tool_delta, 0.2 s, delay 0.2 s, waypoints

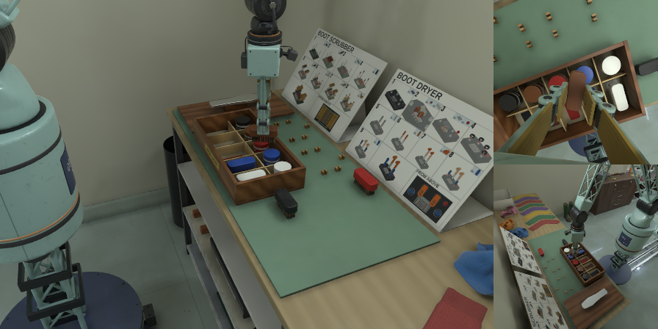R 51 569 1051, 2 100 0, -10 0 -99, 33. Base. Camera 1525, 0 56 83, 100 0 0

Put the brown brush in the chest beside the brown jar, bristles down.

R421458499501498466467 B500500500
